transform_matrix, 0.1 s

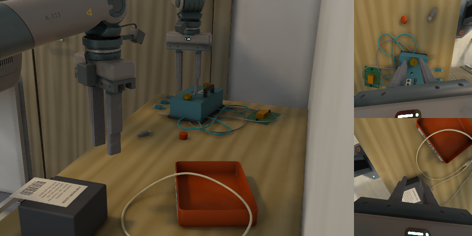R 560 -186 143, -1 0 -100, 89 -46 -1, 42. L 536 360 110, 1 0 -100, -99 -17 -1, 40. Base. Camera 944 -842 466, -32 88 -34, 94 35 2
right matrix: 0.462 0.887 -0.006 0.560 0.887 -0.462 -0.001 -0.186 -0.004 -0.005 -1.000 0.143; gripper: 0.042
left matrix: 0.167 -0.986 0.006 0.536 -0.986 -0.167 -0.001 0.360 0.002 -0.005 -1.000 0.110; gripper: 0.040
base: 0.000 0.000 0.000

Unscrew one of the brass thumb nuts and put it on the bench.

right matrix: 0.462 0.887 -0.007 0.561 0.887 -0.462 0.000 -0.186 -0.003 -0.006 -1.000 0.143
left matrix: -0.279 -0.960 0.003 0.535 -0.960 0.279 0.005 0.365 -0.005 -0.002 -1.000 0.108
